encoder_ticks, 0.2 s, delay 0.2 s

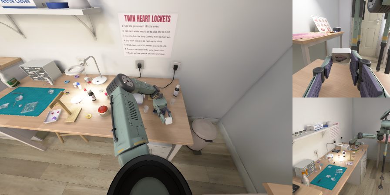R joints -27 101 135 78 -1 112 136, 571 -95 72, -94 -34 -5, -34 94 0, 37. Torso joints 594. Base. Head 4 45. Camera 237 6 576, 70 5 -71, 7 -100 0
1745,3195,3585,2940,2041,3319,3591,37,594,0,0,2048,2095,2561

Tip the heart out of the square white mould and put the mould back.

1720,3218,3547,2974,2105,3254,3583,32,593,0,0,2048,2094,2561
